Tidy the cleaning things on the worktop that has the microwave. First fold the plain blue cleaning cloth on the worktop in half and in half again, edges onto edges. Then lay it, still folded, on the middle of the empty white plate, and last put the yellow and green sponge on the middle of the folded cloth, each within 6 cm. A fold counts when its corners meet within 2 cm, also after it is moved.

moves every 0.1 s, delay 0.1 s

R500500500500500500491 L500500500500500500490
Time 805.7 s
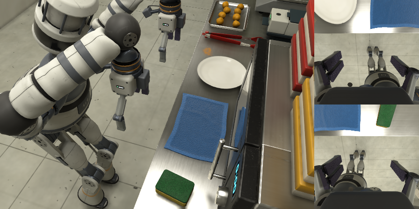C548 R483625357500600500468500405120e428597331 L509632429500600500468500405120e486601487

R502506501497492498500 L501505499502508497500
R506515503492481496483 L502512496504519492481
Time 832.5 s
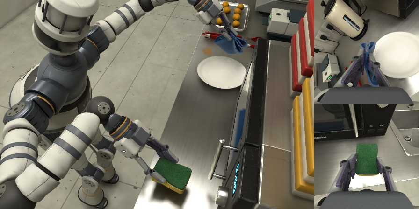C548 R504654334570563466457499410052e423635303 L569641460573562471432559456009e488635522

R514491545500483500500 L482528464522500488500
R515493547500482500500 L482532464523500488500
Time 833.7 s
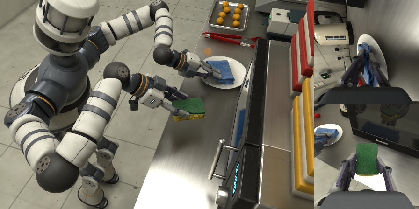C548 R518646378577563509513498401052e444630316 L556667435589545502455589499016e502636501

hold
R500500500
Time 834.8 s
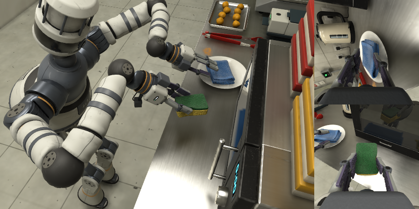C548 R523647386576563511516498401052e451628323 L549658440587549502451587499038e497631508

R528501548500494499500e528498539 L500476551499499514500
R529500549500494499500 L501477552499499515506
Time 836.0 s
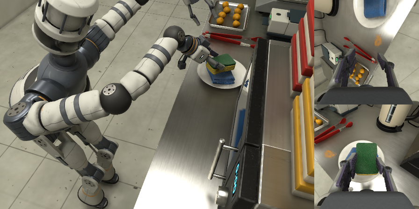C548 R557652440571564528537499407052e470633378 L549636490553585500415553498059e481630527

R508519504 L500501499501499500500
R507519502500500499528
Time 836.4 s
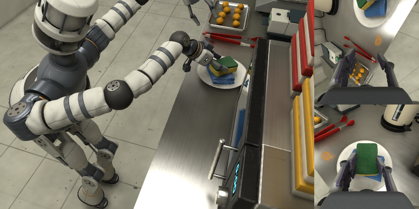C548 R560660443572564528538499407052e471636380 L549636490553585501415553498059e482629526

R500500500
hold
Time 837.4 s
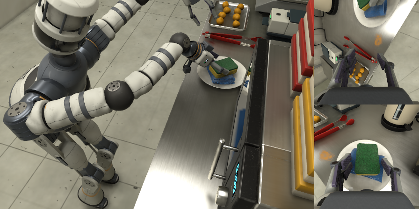C548 R558657442572563528538498407080e471634377 L549636490553585501415553498059e482629526

R478473493
R472470493
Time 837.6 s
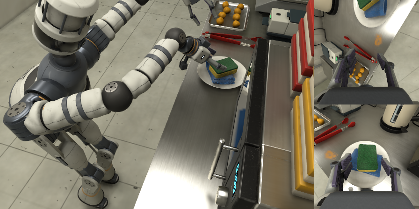C548 R553650440572563528538498407080e471632374 L549636490553585501415553498059e482630526

R465465494
R461464494
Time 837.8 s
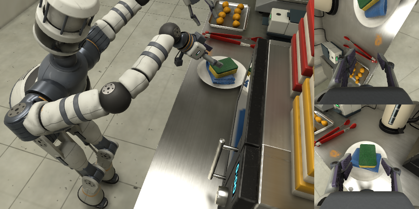C548 R548645439573563528538498407080e469627369 L549636490553585501415553498059e482630526

R462467495
R476478497e494489490
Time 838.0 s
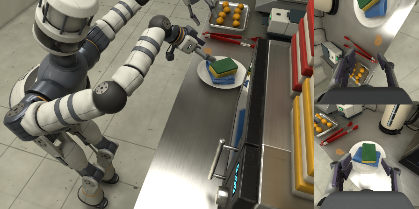C548 R540638438573563528538498407080e467622365 L549636490553585501415553498059e482630526

R489491499e498497496
hold
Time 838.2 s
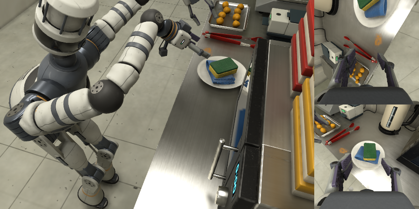C548 R537636438573563528538498407080e466621365 L549635490553585501415553498059e482630526

hold
hold
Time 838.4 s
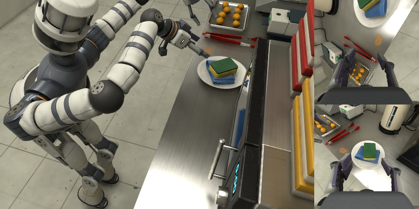C548 R537636438572563528538498407080e466621365 L549636490553585501415553498059e482629526

hold
hold
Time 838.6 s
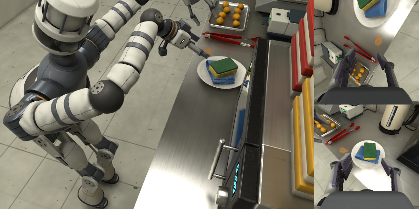C548 R537636438572563528538498407080e466621365 L549636490553585501415553498059e482629526

hold
hold
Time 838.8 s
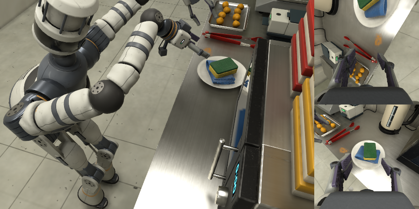C548 R537636438572563528538498407080e466621365 L549636490553585501415553498059e482629526

hold
hold
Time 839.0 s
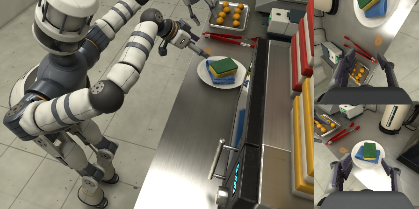C548 R537636438572563528538498407080e466621365 L549636490553585501415553498059e482629526

hold
hold
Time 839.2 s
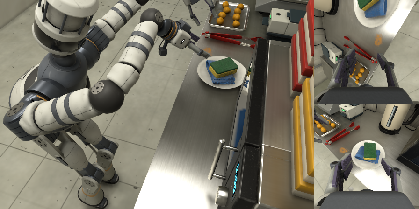C548 R537636438572563528538498407080e466621365 L549636490553585501415553498059e482629526

done
